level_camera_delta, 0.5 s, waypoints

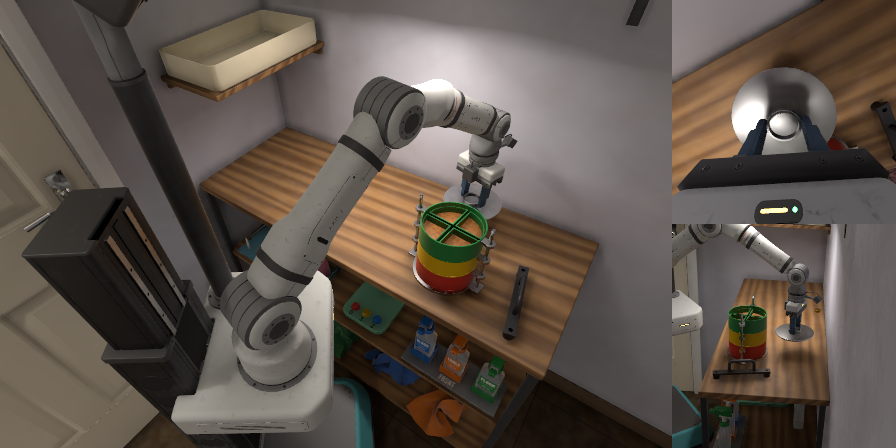R 324 699 795, 0 100 0, 54 0 -84, 49. Base. Camera 810, -5 70 72, 100 7 0

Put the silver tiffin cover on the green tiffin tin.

R486395460500488500489 B500500500
